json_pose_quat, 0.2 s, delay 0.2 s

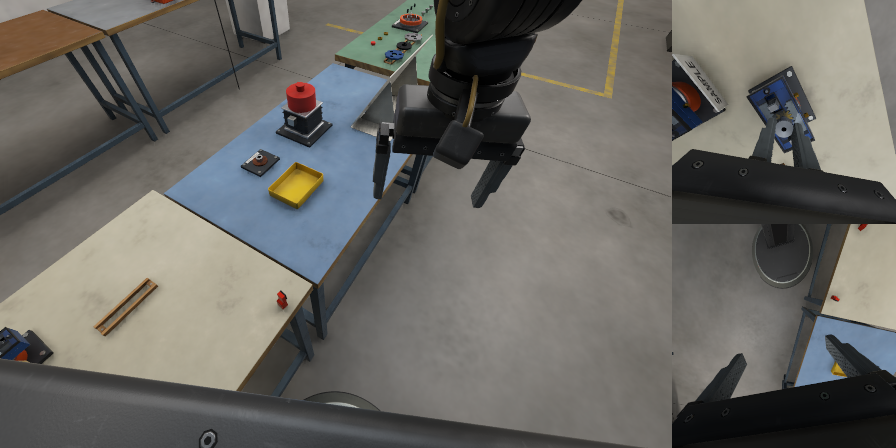R 379 -75 493, 0 0 -100, 0 100 0, 110. L 176 778 115, 0 0 -100, 91 40 0, 22. Camera 123 9 760, 59 7 -81, 12 -99 0
{"right": {"position": [0.379, -0.075, 0.493], "rotation": [0.000, 0.000, -1.000, 0.000], "gripper": 0.110}, "left": {"position": [0.176, 0.778, 0.115], "rotation": [0.001, 0.546, 0.838, 0.001], "gripper": 0.022}}

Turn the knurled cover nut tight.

{"right": {"rotation": [0.000, -0.001, -1.000, 0.000]}, "left": {"position": [0.176, 0.777, 0.115], "rotation": [0.002, 0.876, 0.482, 0.001], "gripper": 0.016}}
